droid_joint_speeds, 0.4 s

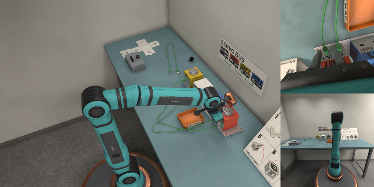R joints 14 -9 119 2 56 -7, 587 -122 876, 25 -3 -97, 14 99 1, 36. Base. Camera -64 -803 2000, 24 68 -69, 89 -43 -12

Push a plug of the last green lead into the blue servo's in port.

[-0.53, -0.02, -0.02, -0.35, 0.12, 1.33, 0.67, 0.000, 0.000, 0.000]
